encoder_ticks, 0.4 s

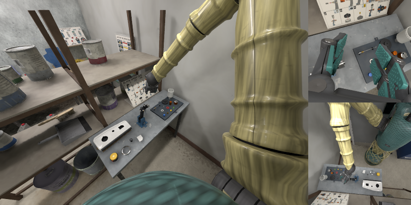R joints 143 18 15 118 62 28 113, 792 -227 316, 62 -10 -78, -14 -99 1, 56. Torso joints 761. Base. Head -19 42. Camera 129 -31 801, 70 -24 -67, -32 -95 0
3677,2249,2221,3389,2751,2369,3338,56,761,0,0,2048,1833,2524

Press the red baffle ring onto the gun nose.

3588,2422,2179,3322,2411,2157,3348,39,761,0,0,2048,1833,2524
